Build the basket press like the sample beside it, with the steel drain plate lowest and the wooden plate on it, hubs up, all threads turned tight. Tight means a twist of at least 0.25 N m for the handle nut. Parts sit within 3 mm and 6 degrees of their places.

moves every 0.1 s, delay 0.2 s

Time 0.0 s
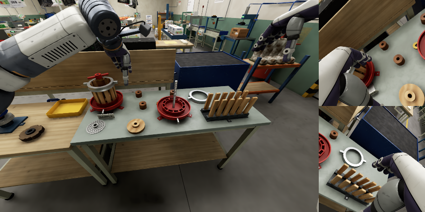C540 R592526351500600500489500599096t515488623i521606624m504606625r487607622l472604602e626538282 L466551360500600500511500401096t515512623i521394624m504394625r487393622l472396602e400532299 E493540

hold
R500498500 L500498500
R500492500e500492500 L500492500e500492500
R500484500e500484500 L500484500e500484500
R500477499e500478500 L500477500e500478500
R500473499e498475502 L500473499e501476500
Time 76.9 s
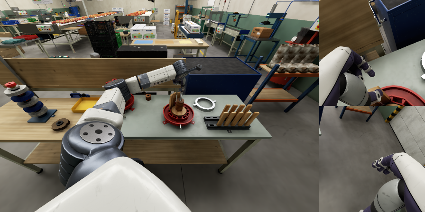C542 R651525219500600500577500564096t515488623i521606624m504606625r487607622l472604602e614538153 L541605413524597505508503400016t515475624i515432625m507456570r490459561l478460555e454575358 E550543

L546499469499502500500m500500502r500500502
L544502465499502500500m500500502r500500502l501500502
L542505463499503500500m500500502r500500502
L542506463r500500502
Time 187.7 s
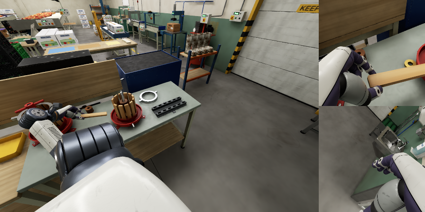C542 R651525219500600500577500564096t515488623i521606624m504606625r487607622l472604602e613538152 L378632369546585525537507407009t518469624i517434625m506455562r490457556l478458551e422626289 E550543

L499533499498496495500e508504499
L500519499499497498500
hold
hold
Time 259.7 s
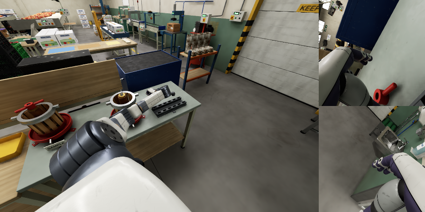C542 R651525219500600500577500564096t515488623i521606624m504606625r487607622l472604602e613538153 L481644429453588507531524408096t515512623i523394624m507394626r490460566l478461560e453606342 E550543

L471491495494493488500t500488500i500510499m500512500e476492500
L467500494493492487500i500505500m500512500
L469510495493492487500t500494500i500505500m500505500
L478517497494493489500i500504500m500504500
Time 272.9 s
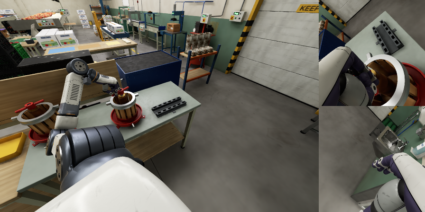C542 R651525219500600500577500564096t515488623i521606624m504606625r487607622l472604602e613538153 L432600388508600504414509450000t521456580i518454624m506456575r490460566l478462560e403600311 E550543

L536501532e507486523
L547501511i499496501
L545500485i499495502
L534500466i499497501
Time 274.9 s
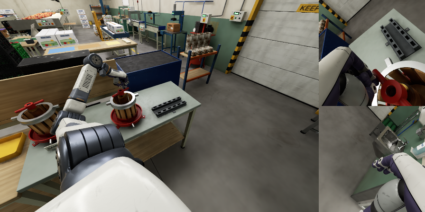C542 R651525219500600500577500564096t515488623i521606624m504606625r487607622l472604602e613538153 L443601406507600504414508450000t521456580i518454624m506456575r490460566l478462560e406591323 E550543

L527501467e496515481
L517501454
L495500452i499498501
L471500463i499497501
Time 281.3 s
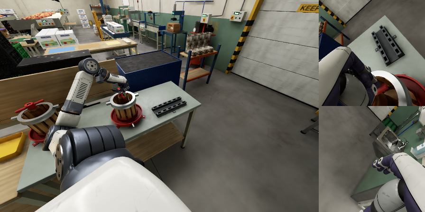C542 R651525219500600500577500564096t515488623i521606624m504606625r487607622l472604602e613538153 L448598387507600504414508450000t521458581i519461621m506456575r490460566l478462560e402598312 E550543

L500500501i499495502
Li499497501
L499496500i500498501
L498489501
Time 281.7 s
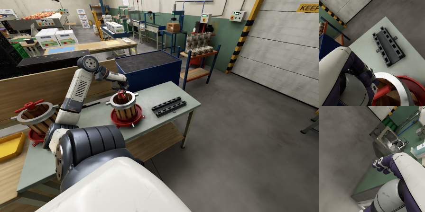C542 R651525219500600500577500564096t515488623i521606624m504606625r487607622l472604602e613538152 L448596387507600504414508450000t521456580i518454624m506456575r490460566l478462560e402597312 E550543

L493481503
L482477507
L471477510
L464480512
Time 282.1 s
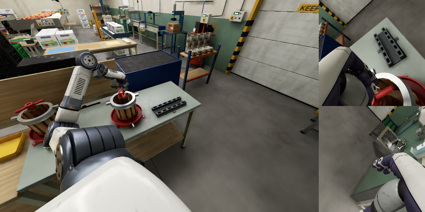C542 R651525219500600500577500564096t515488623i521606624m504606625r487607622l472604602e613538153 L446592387507600504414508450000t521456580i518452625m506456575r490460566l478462560e402595315 E550543

L461482513
L463484513e496480510
L469487511e493478506
L477490508e493481502
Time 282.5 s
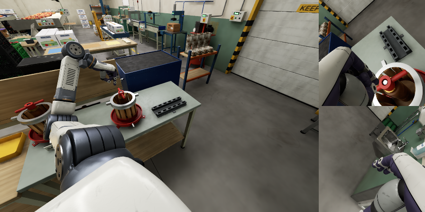C542 R651525219500600500577500564096t515488623i521606624m504606625r487607622l472604602e613538153 L433583392508600504414509450000t521456580i518452625m506456575r490460566l478462560e402589320 E550543

L485493505e496488502
L493497503
hold
hold
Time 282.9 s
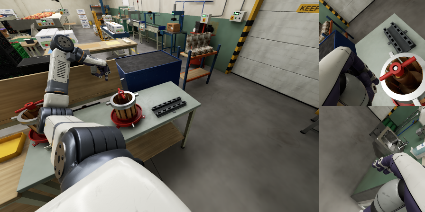C542 R651525219500600500577500564096t515488623i521606624m504606625r487607622l472604602e613538153 L422579396508600504414509450000t521456580i518452625m506456575r490460566l478462560e399581321 E550543

hold
hold
hold
hold
L501500500
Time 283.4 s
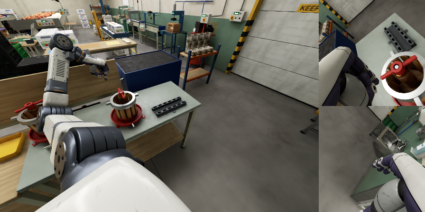C542 R651525219500600500577500564096t515488623i521606624m504606625r487607622l472604602e613538153 L422579396507600504414508450000t521456580i518452625m506456575r490460566l478462560e399581321 E550543

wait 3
Lt500499501i499498501
Lt499499510i498487503m500500507r500500503
Lt497512534i499467505m499494527r500501519l501502510
Lt495539543i501457503m498469546r498479547l500494534
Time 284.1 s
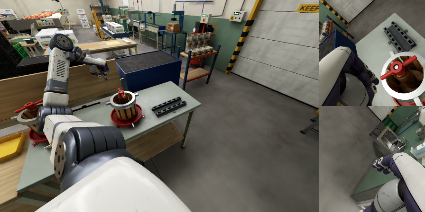C542 R651525219500600500577500564096t515488623i521606624m504606625r487607622l472604602e613538153 L422579396507600504414508450000t521456581i517451625m506456575r490460566l478462560e399581321 E550543

Lt495552531i503455497m498446541r497445551l495465547
Lt497543511i505472496m499450523r498439535l493436532
Lt499524499i504483496r500453509l496446511
Lt499510498i502493498m500484500r500482499l498471496
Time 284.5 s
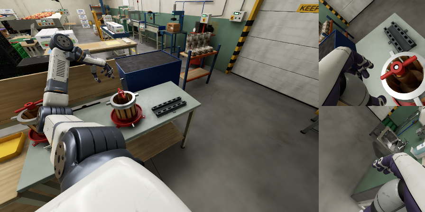C542 R651525219500600500577500564096t515488623i521606624m504606625r487607622l472604602e613538153 L422579396507600504414508450069t516496625i518405627m503418624r487427620l477444604e399581321 E550543

Lr500491498l500488494
hold
Lt500501500
hold
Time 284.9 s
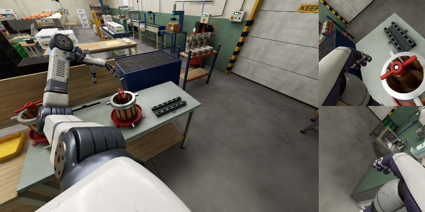C542 R651525219500600500577500564096t515488623i521606624m504606625r487607622l472604602e613538153 L422579396507600504414508450096t515512623i521394624m504395626r487395622l472399604e399581321 E550543

hold
hold
hold
hold
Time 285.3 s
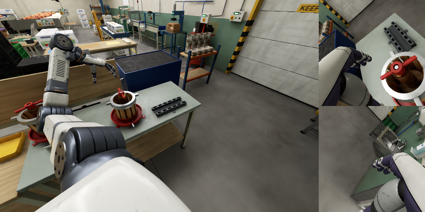C542 R651525219500600500577500564096t515488623i521606624m504606625r487607622l472604602e613538153 L422579396507600504414508450096t515513623i521394624m504394625r487393622l472396602e399581321 E550543

hold
hold
hold
hold
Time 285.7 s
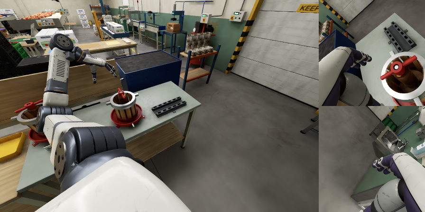C542 R651525219500600500577500564096t515488623i521606624m504606625r487607622l472604602e613538153 L422579396507600504414508450096t515512623i521394624m504394625r487393622l472396602e399581321 E550543

done
